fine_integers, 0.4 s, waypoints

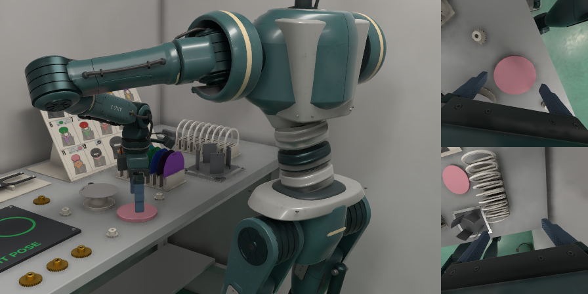R 529 -278 217, -1 -1 -100, 35 -94 0, 110. L 274 276 45, -1 -1 -100, -91 42 0, 110. Base. Camera -748 873 533, 73 -62 -29, -63 -77 4
52936,-27772,21694,30860,5608,-248,11000,27357,27575,4458,16883,-26371,65,11000,0,0,0

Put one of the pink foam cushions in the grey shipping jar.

52975,-27833,21272,30841,5603,-217,11000,27358,27610,3889,16765,-26488,64,11000,-3,-7,0
